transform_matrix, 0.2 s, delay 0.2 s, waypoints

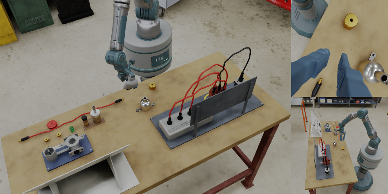R 368 -329 86, 3 33 -94, 100 6 5, 21. Base. Camera 1378 -853 1212, -59 34 -73, 56 83 -6
matrix: -0.074 0.997 0.027 0.368 0.943 0.061 0.327 -0.329 0.324 0.050 -0.945 0.086; gripper: 0.021
base: 0.000 0.000 0.000

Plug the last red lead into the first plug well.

matrix: -0.013 0.985 0.174 0.349 0.927 -0.053 0.370 -0.380 0.374 0.166 -0.912 0.078
